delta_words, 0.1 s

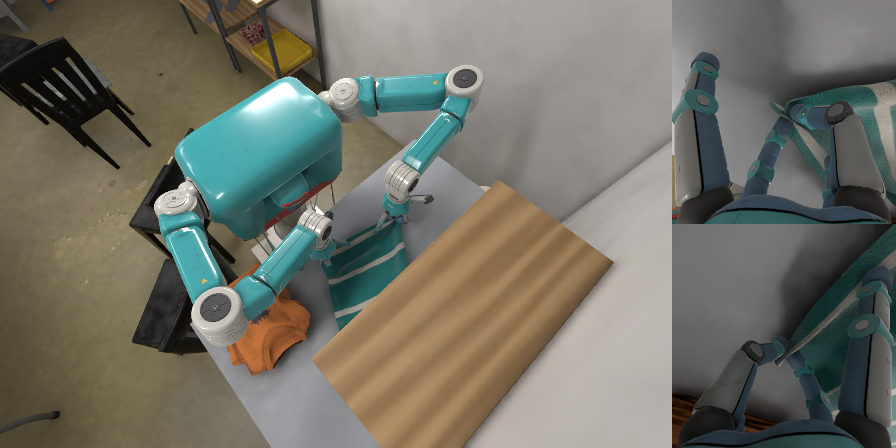R -99 922 323, 0 100 -1, 47 -1 -88, 0, tips 0 -2 123, 85 0 117, 0 11 121, -75 0 122. L 121 910 447, 0 100 -1, 67 -1 -74, 1, tips 0 17 121, 76 0 122, 0 3 122, -76 0 122. Base. Camera 949, -6 90 42, 100 7 0

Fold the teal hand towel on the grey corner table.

R left 3 up 27 near 4 ccw 3t500528475i501500500m500463468 L left 7 up 23 away 5 cw 1 close 1t500474483i500500500m500535461r501500500 B500500500
